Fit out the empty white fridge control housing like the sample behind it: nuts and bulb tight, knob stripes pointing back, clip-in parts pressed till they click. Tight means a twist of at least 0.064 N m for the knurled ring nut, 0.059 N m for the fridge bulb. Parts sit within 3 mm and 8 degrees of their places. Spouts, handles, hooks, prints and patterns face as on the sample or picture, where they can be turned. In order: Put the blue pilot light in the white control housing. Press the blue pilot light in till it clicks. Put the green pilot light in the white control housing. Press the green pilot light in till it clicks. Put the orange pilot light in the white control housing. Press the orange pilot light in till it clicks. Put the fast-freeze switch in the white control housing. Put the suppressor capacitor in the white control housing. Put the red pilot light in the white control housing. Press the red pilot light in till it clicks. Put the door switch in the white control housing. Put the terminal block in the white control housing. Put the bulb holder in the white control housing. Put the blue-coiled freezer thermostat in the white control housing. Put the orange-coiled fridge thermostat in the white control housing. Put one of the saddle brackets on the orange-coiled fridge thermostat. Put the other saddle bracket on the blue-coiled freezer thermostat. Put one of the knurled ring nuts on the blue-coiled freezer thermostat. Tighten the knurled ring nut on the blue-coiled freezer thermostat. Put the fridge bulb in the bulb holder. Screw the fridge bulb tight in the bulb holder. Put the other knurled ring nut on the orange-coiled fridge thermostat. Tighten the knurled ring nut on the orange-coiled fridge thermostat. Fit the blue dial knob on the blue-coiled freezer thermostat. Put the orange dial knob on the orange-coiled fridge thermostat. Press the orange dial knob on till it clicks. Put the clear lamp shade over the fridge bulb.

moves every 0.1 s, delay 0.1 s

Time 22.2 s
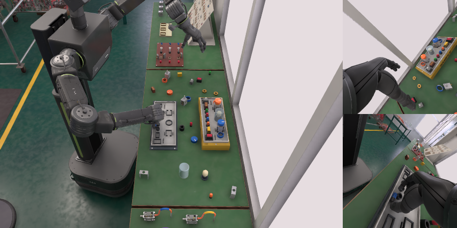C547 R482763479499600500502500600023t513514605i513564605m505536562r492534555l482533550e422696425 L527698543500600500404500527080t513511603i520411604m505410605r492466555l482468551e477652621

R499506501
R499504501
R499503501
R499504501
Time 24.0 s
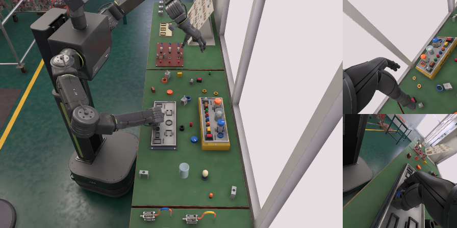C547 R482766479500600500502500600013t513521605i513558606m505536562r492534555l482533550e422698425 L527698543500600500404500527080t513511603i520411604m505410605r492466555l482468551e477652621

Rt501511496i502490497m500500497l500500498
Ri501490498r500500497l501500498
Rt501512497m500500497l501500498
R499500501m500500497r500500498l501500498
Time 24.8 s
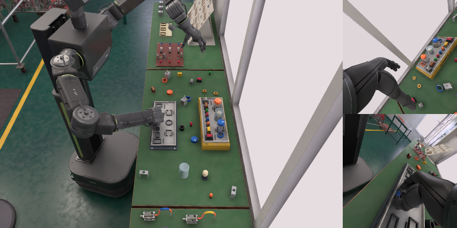C547 R482766479499600500502500600012t513522604i513557605m505537557r492533551l482533546e422698425 L527698543500600500404500527080t513511603i520411604m505410605r492466555l482468551e477652621

R499485501
R499483501
R499487500t501511497i502490497m500501499r500501499l500501499
Re501495500
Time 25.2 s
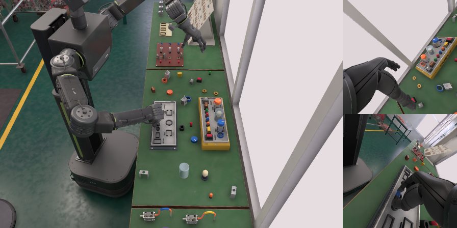C547 R482761480500600500502500600012t513522605i512556605m506537554r492533549l482533544e422696425 L527697543500600500404500527080t513511603i520411604m505410605r492466555l482468551e477652621

R499498500
hold
Rr500501499l500501499
R499498499
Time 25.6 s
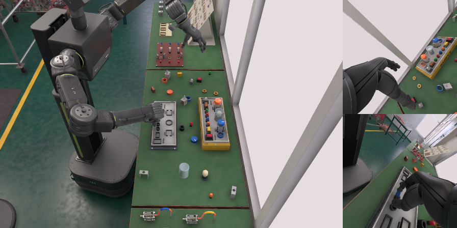C547 R482760479500600500502500600012t513522604i513557605m505537553r492534548l482534544e421695425 L527698543500600500404500527080t513511603i520411604m505410605r492466555l482468551e477652621

R501492491500501500500
R504486480500503499500
R507485466500505499500
R510489456500506500500m500500499r500501499
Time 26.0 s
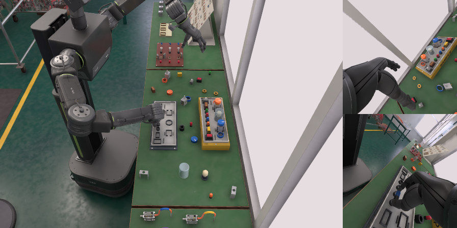C547 R483757475500600500504500600012t513522604i513557605m505537553r492535547l482535543e420694424 L527698543500600500404500527080t513511603i520411604m505410605r492466555l482468551e477652621

R511494450499507500500
R511498449499508500500e496499498
R511500448499509500500e498499499
R511501449500509500500e502501501
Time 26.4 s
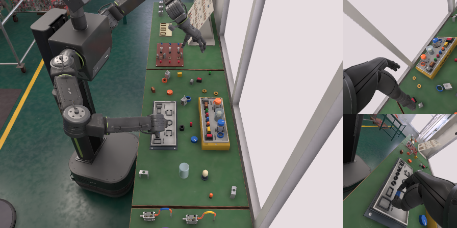C547 R488755457500600500513500599012t513522604i513557605m506537552r492536547l482535543e417694422 L527698543500600500404500527080t513511603i520411604m505410605r492466555l482468551e477652621

R512503449500508500500e507505503
R511508451499508500500e511505505
R510517455499507500500
R508524463499506500500
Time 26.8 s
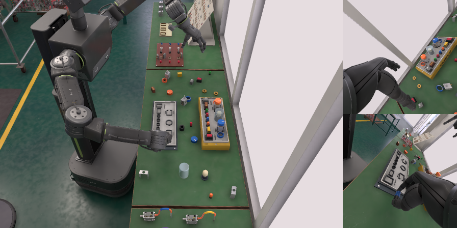C547 R492757439500600501523499597012t513522604i513557605m506537552r492536547l482535543e418695423 L527697543500600500404500527080t513511603i520411604m505410605r492466555l482468551e477652621

R505527477
R502525491
R500516499
hold
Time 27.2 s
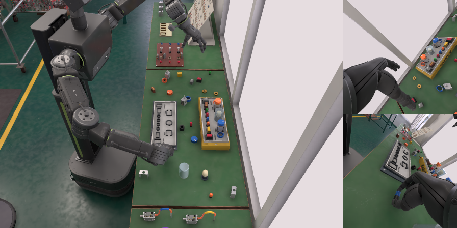C547 R494766431500600501527500596012t513522604i513557605m506537552r492536547l482535543e422700425 L527698543500600500404500527080t513511603i520411604m505410605r492466555l482468551e477652621

hold
hold
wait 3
R499498502
hold
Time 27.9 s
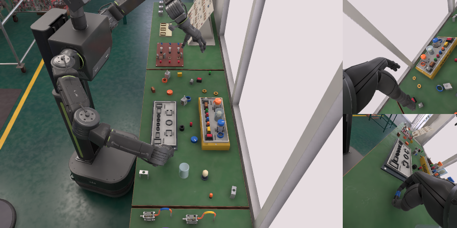C547 R494767431500600500527500596012t513522604i513557605m506537552r492536547l482535543e423701426 L527698543500600500404500527080t513511603i520411604m505410605r492466555l482468551e477652621

hold
hold
R499500501
R499502501
R499503501
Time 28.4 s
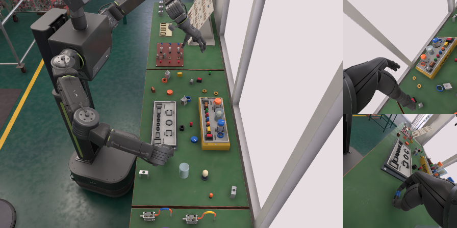C547 R494767431500600500527500596012t513522604i513557605m506537552r492536547l482535543e423700426 L527698543500600500404500527080t513511603i520411604m505410605r492466555l482468551e477652621

R499503501
R499502501
R499502501
hold
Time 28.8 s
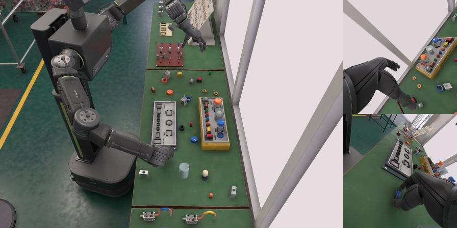C547 R494768431500600500527500596012t513522604i513557605m506537552r492536547l482535543e423701426 L527698543500600500404500527080t513511603i520411604m505410605r492466555l482468551e477652621

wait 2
R499499501t500505499i500495499
Rt501500500i500499500
R499498501t500499500i500501500
Rt500499500i500502500
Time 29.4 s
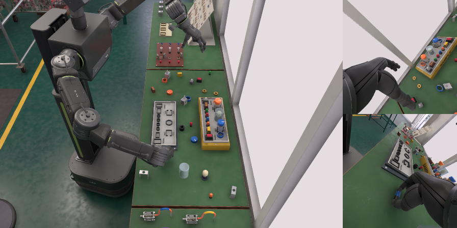C547 R494768431500600500527500596013t513522605i513557605m506537552r492536547l482535543e423701426 L527698543500600500404500527080t513511603i520411604m505410605r492466555l482468551e477652621

Rt500498500i501502500
R499497501500501499500t500497500i500503500
R499491501499506497500t500494500i500505500m500499504r500500502l500499503
R498485501497512495500m500499505r500499503
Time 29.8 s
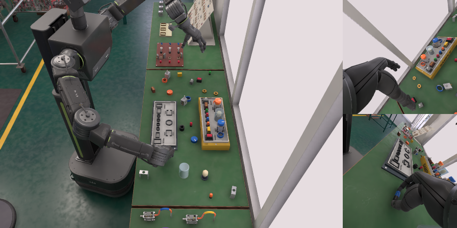C547 R494768431500600500527500596017t513519605i513560605m506537552r492536547l482535543e423701426 L527698543500600500404500527080t513511603i520411604m505410605r492466555l482468551e477652621

R498485501495523490500t500497500m500501506r500498506l501498505
R497490502492532486500m500500505r500499503l500500503e453485482
R497493503490538484500m500500505e455484485
R497495504488539485500r500500502l500500501
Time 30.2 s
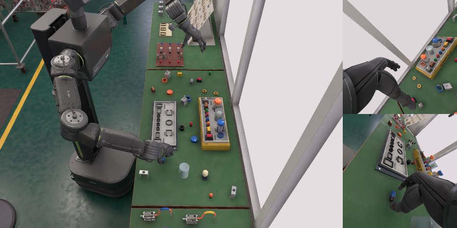C547 R494764431509599492550502587023t513515605i513564605m506537559r492534552l482533547e411697420 L527698543500600500404500527080t513511603i520411604m505410605r492466555l482468551e477652621

R498495506488536486500l500500501
R499496507489532488500
R500496507488531490500r500500502l500500501
R501496506485534492500r500500502l501499502
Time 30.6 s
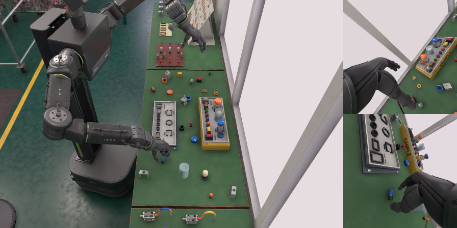C547 R494763431517594471583502556023t513515605i513564605m506537562r492534553l482534548e400692418 L527698543500600500404500527080t513511603i520411604m505410605r492466555l482468551e477651621

R504495504482538492500
R506494504480541493500e540512510
R506495504480540495500e551510515
R505496504482535499500e553505518
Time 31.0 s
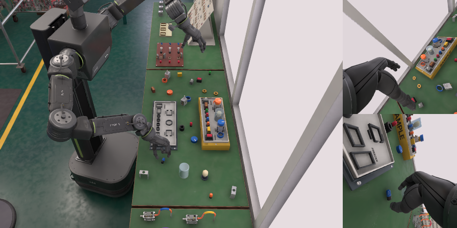C547 R494762432506585448599502515023t513515605i513564605m506537562r492534555l482533550e406695419 L527697543500600500404500527080t513511603i520411604m505410605r492466555l482468551e477652621

R504500506486529501500e559485524
R503502506488525503500e569457536 Le501501500
R502498501490519502500e559450537
R500494497492512501500
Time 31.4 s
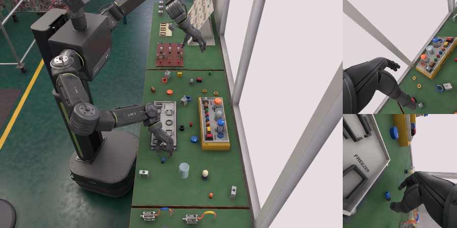C547 R495762434484575436597501477023t513515605i513564605m506537562r492534555l482533550e426691427 L527697543500600500404500527080t513511603i520411604m505410605r492466555l482468551e477652621

hold
R498498498499502501500
hold
hold
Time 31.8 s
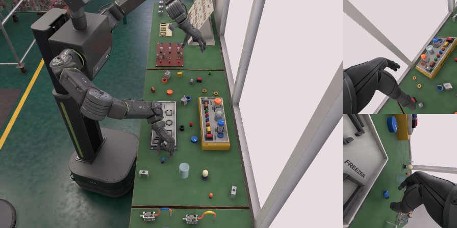C547 R495761433477571433595500467023t513515605i513564605m506537562r492534555l482533550e434683433 L527698544500600500404500527080t513511603i520411604m505410605r492466555l482468551e477652621

R499499501500499500500
R498500501500497500500
R498502500500496500500
R498507500
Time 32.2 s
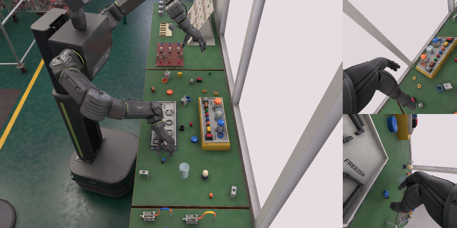C547 R495761433478571433595500469023t513515605i513564605m506537562r492534555l482533550e434683433 L527698543500600500404500527080t513511603i520411604m505410605r492466555l482468551e477652621

R498510500
R499512500e506505504
R499512501
R499512501
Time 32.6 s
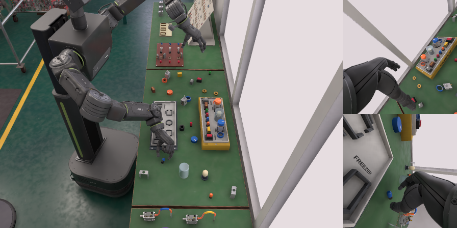C547 R495764433479571433596500471023t513515605i513564605m506537562r492534555l482533550e434684433 L527697543500600500404500527080t513511603i520411604m505410605r492466555l482468551e477652621

R499509501
R499506500
R499503500
R499502500
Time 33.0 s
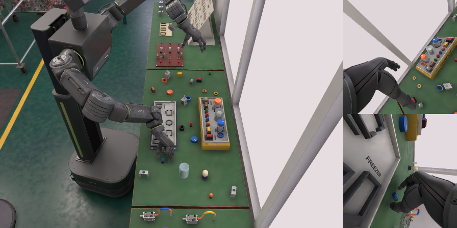C547 R495768433479571432596500471023t513515605i513564605m506537562r492534555l482533550e436686434 L527698543500600500404500527080t513511603i520411604m505410605r492466555l482468551e477652621

hold
R499501501
hold
hold
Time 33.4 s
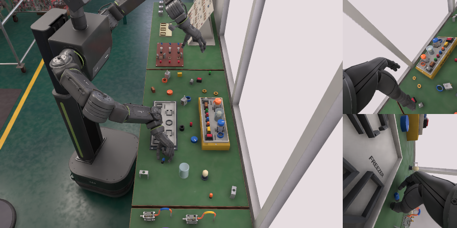C547 R495769433479571432596500471023t512515605i513564605m506537562r492534555l482533550e436687434 L527698543500600500404500527080t513511603i520411604m505410605r492466555l482468551e477652621

Rt500501500
Rt500505500i500495500
hold
Rt501505500
R499499500t501505500i500495500
Ri500495500
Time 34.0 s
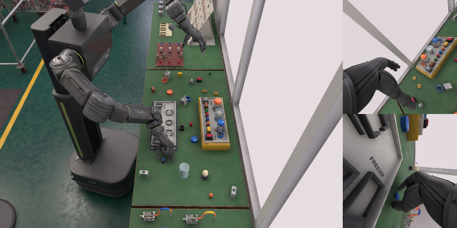C547 R495769433479571432596500471017t512519605i512561605m506537562r492534555l482533550e436687434 L527698543500600500404500527080t513511603i520411604m505410605r492466555l482468551e477652621

Rt500505500i500495500
Rt500505500i500494500
Rt501505500i501494500
Rt501505500i501494500
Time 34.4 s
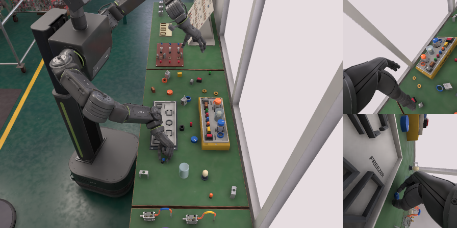C547 R495769433479571433596500471010t512524605i512555606m506537562r492534555l482533550e436687434 L527698543500600500404500527080t513511603i520411604m505410605r492466555l482468551e477652621

Rt501505500i501493500
Rt500505500i501493500
Rt500505500i501492500
Rt500503499i501494498
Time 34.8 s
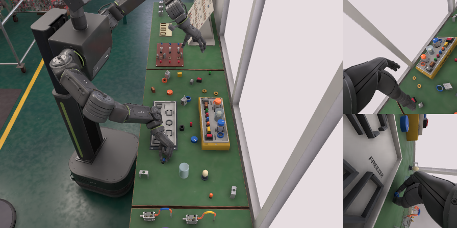C547 R495769433479571432596500471003t513528605i513551607m506537562r492534555l482533550e436687434 L527698544500600500404500527080t513511603i520411604m505410605r492466555l482468551e477652621

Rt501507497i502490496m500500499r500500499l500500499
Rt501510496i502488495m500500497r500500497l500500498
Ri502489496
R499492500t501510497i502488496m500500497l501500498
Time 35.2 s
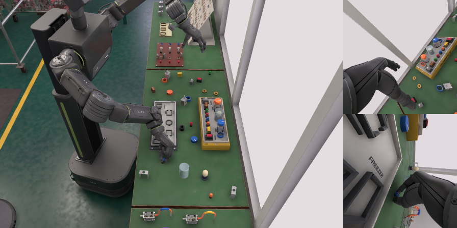C547 R495769433479571432596500471001t513529604i513550606m506537561r492534554l482533549e436687434 L527698543500600500404500527080t513511603i520411604m505410605r492466555l482468551e477652621

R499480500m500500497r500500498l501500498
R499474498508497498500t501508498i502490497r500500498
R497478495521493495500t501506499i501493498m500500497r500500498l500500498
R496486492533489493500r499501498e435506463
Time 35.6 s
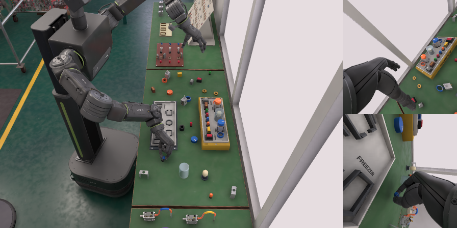C547 R495764433480572434596501472001t513529605i513549606m506537557r492534552l483533547e433684432 L527698543500600500404500527080t513511603i520411604m505410605r492466555l482468551e477652621

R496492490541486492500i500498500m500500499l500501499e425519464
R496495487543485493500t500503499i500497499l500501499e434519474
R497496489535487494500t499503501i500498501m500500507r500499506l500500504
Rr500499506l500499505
